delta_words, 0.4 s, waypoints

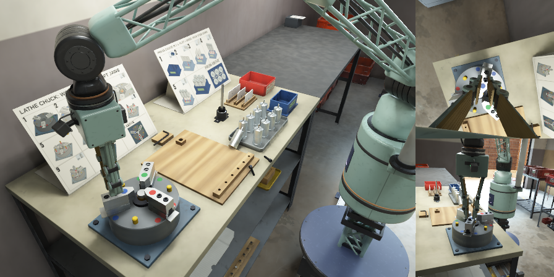R -235 533 545, 1 100 0, -56 0 83, 17. Base. Camera 701, 0 58 81, 100 -1 0

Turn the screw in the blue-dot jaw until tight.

R down 15 tipaway 0 B500500500
